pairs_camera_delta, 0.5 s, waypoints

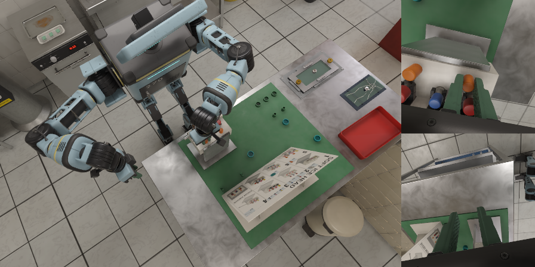R -245 146 928, 28 37 89, -55 -70 46, 29. L 22 28 1028, 6 37 93, -83 54 -16, 16. Base. Camera 1180, -6 -37 -93

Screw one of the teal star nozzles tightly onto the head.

R: position x=+1 y=+1 z=+0 | L: position x=+0 y=+1 z=+3 rotation rx=+0.4 ry=-0.3 rz=+0.1 grip=+15 | base forward=+0 left=+0 turn_left=+0.0
